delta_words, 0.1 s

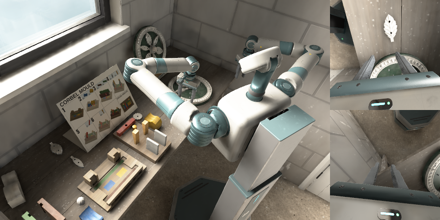R 590 1029 1386, 0 100 0, -97 0 -26, 41. L 199 1041 1135, 0 100 1, -86 0 51, 73. Base. Camera 1116, 5 71 70, 100 -7 0

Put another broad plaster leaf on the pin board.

R right 0 tipaway 0 L left 56 down 13 near 42 tipnear 1 ccw 1 B500500500
